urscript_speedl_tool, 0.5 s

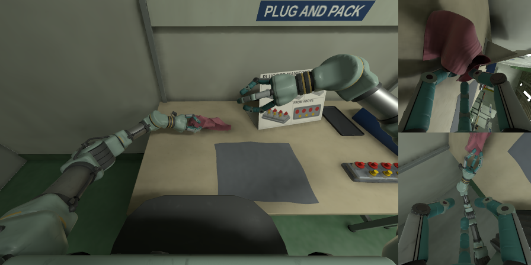R 154 284 402, -80 53 29, -5 42 -90, 44, tips 0 -30 146, 26 15 147, -26 15 146. L -8 559 553, 83 46 32, 16 -74 65, 25, tips 0 17 147, 19 -11 147, -19 -11 147. Base. Head 0 48. Camera 602, 0 75 67, 100 0 0

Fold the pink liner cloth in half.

speedl(in_tool([0.000, 0.000, 0.000, 0.00, 0.00, 0.00]), a=5) # right
rq_move(175) # right
set_thumb([0.000, 0.000, 0.000]) # right
set_index([0.000, 0.000, 0.000]) # right
set_middle([0.000, 0.000, 0.000]) # right
speedl(in_tool([0.000, 0.000, 0.000, 0.00, 0.00, 0.00]), a=5) # left
rq_move(243) # left
set_thumb([0.000, -0.018, 0.000]) # left
set_index([-0.012, 0.007, 0.000]) # left
set_middle([0.012, 0.007, 0.000]) # left
set_base([0.000, 0.000, 0.000])
set_head([0.00, 0.00])
